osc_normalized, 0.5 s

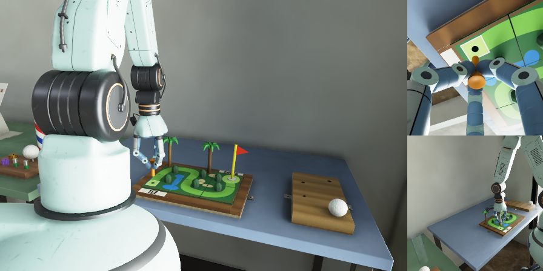R 265 -54 87, -2 -3 -100, 26 -97 3, 4, tips 0 -9 145, 9 5 146, -9 5 145. Base. Camera -491 -199 410, 96 0 -29, 1 -100 4

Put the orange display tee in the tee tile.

[-0.004, 0.004, -0.069, -0.008, 0.004, 0.001, 1.00, 0.000, -0.032, 0.025, 0.038, 0.030, 0.038, -0.037, 0.030, 0.042, 0.000, 0.000, 0.000]
